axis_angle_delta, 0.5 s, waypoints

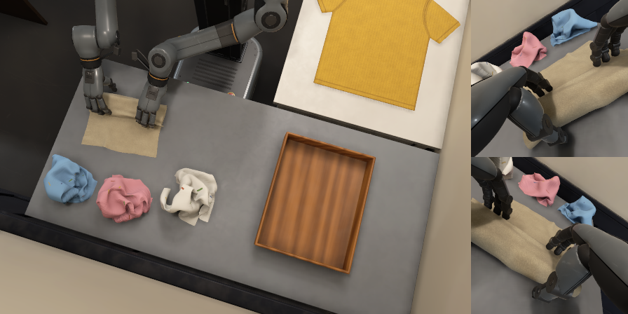R 495 -202 21, 9 17 -98, 99 9 11, 72, tips 17 3 123, 28 91 125, 6 91 125, -17 91 121. L 491 -64 21, 12 -18 -98, -99 -3 -12, 76, tips 17 0 124, 28 -93 125, 6 -93 124, -17 -93 121. Base. Camera 783 347 1165, -19 -6 -98, -30 95 0

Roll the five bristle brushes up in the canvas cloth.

right position: 0.0 0.0 0.1; rotation: 0.05 -1.00 0.01 0.9; gripper: 6.5; thumb: 0.0 0.7 0.0; index: 0.0 -0.2 0.0; middle: 0.0 -0.3 0.0; ring: 0.0 -0.5 0.0
left position: 0.1 0.2 0.4; rotation: 0.08 -1.00 0.01 3.1; gripper: 6.4; thumb: 0.0 -0.7 -0.1; index: 0.0 0.6 0.0; middle: 0.0 0.5 0.0; ring: 0.0 0.7 0.0
base: 0.0 0.0 0.0
